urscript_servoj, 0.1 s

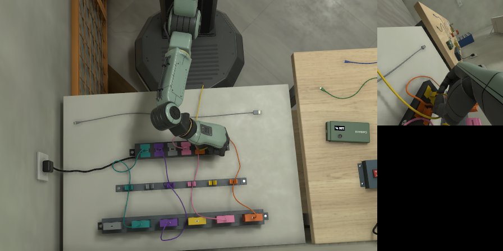R joints 12 17 94 47 -95 -98, 626 43 903, 39 10 -92, 0 99 10, 0, tips 23 43 128, 25 62 130, 8 53 85, -14 49 76. Torso joints 687. Base. Camera 818 -56 2269, -20 1 -98, 6 100 0
servoj([0.2115, 0.2929, 1.6340, 0.8147, -1.6516, -1.7094])
rq_move(255)
set_thumb([0.023, 0.043, 0.128])
set_index([0.025, 0.062, 0.130])
set_middle([0.008, 0.053, 0.085])
set_ring([-0.014, 0.049, 0.076])
set_torso([0.687])
set_base([0.000, 0.000, 0.0000])

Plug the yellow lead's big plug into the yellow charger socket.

servoj([0.2090, 0.2945, 1.6084, 0.8189, -1.6386, -1.7260])
set_thumb([0.023, 0.048, 0.126])
set_index([0.026, 0.058, 0.128])
set_middle([0.008, 0.053, 0.083])
set_ring([-0.014, 0.050, 0.074])
set_base([0.000, 0.000, 0.0003])
